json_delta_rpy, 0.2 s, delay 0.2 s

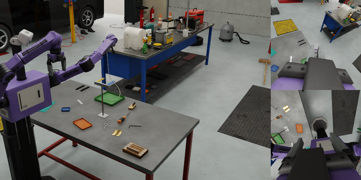R 352 65 578, 0 0 -100, 0 -100 0, 94. L 126 798 528, -69 52 -50, 60 80 0, 13. Base. Camera 1750 -1055 1257, -53 74 -42, 81 58 1

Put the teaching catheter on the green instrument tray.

{"left": {"position": {"x": 0.6, "y": 7.7, "z": -43.6}, "rotation": {"roll": -3.2, "pitch": -5.1, "yaw": 2.9}, "grip": 0.00}}
